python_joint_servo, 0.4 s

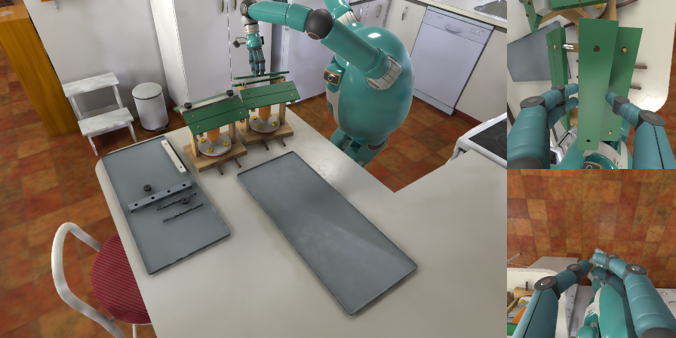R joints 152 101 -109 103 -61 111 1, 344 -397 316, 0 0 -100, -85 -53 0, 3, tips 0 -11 145, 12 10 147, -12 10 146. L joints 137 33 -111 63 -57 106 -30, 503 114 258, -9 41 -91, 22 -88 -42, 39, tips 0 29 146, 12 -26 146, -12 -27 146. Torso joints 470. Base. Camera 630 1315 874, -7 -72 -69, -100 10 0
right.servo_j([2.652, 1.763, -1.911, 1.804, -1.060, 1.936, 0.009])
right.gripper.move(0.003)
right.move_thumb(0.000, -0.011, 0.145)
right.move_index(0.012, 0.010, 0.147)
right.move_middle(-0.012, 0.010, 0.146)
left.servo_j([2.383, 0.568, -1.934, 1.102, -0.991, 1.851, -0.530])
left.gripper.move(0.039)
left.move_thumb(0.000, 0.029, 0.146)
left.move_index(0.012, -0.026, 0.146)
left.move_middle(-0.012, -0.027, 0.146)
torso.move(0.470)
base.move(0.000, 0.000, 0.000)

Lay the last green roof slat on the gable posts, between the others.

right.servo_j([2.652, 1.762, -1.911, 1.805, -1.059, 1.935, 0.009])
right.gripper.move(0.004)
left.servo_j([2.378, 0.572, -1.933, 1.115, -0.992, 1.840, -0.518])
left.gripper.move(0.024)
left.move_thumb(0.000, 0.021, 0.143)
left.move_index(0.012, -0.020, 0.145)
left.move_middle(-0.012, -0.022, 0.145)
